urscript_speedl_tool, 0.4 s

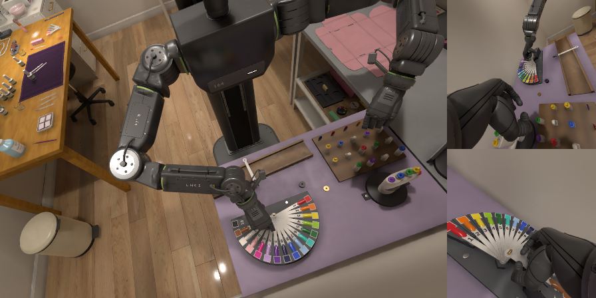R -13 760 155, 18 98 8, 40 0 -92, 7, tips 14 25 91, 15 53 92, 6 36 62, -8 34 55, -18 33 49. L 290 599 374, 0 100 0, 59 0 81, 7, tips 14 -25 91, 15 -53 92, 6 -36 63, -8 -34 55, -18 -33 50. Base. Camera 809, -18 86 48, 98 20 0

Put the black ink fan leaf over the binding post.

speedl(in_tool([0.022, -0.071, -0.057, 0.10, 0.00, -0.47]), a=5) # right
rq_move(237) # right
set_thumb([0.000, 0.000, 0.000]) # right
set_index([0.000, 0.000, 0.000]) # right
set_middle([0.000, 0.000, 0.000]) # right
set_ring([0.000, 0.000, 0.000]) # right
set_little([0.000, 0.000, 0.000]) # right
speedl(in_tool([0.000, 0.000, 0.000, 0.00, 0.00, 0.00]), a=5) # left
rq_move(235) # left
set_thumb([0.000, 0.000, 0.000]) # left
set_index([0.000, 0.000, 0.000]) # left
set_middle([0.000, 0.000, 0.000]) # left
set_ring([0.000, 0.000, 0.000]) # left
set_little([0.000, 0.000, 0.000]) # left
set_base([0.000, 0.000, 0.000])
